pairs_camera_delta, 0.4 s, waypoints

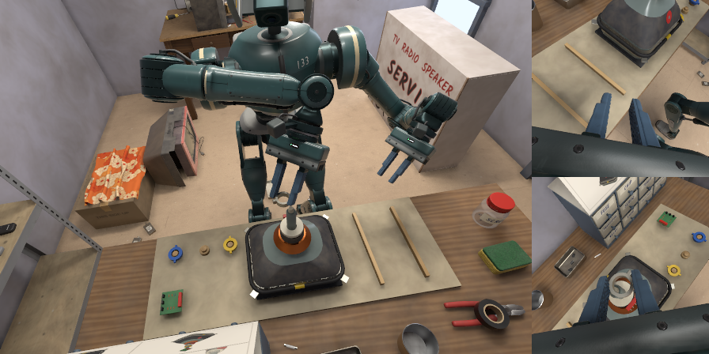R 36 38 555, -27 93 26, -85 -35 40, 30. L 335 -5 748, -49 82 30, -61 -57 55, 26. Base. Camera 760, -9 -64 -76

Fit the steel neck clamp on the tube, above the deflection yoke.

R: position x=+16 y=+2 z=-1 rotation rx=+0.2 ry=+3.7 rz=+4.1 grip=-5 | L: position x=+0 y=+0 z=+0 rotation rx=+0.0 ry=+0.0 rz=+0.1 | base forward=+0 left=+0 turn_left=+0.0
